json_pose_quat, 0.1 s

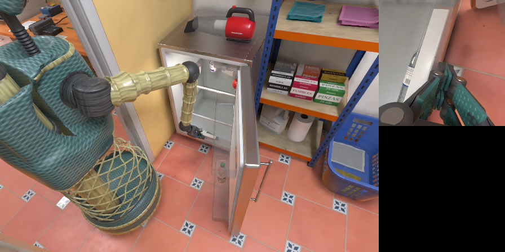R 641 -314 204, 41 -31 -86, -91 -9 -40, 0. Camera -232 -893 1541, 52 41 -75, 53 -84 -9
{"arm": {"position": [0.641, -0.314, 0.204], "rotation": [0.033, -0.691, 0.673, -0.263], "gripper": 0.000}}

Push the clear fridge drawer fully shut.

{"arm": {"position": [0.674, -0.310, 0.205], "rotation": [0.038, -0.690, 0.673, -0.265]}}
